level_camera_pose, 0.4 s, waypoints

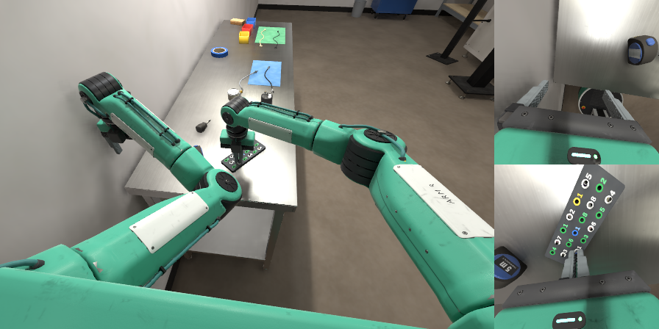R -30 589 525, 1 100 -1, 99 -1 -12, 4. L -349 490 469, 0 100 0, 99 0 -12, 110. Camera 1474, 0 76 65, 100 0 0
R492647381501600499599499488004 L413622367500600500599500488110

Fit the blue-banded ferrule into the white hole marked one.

R492648381501600499599499488000
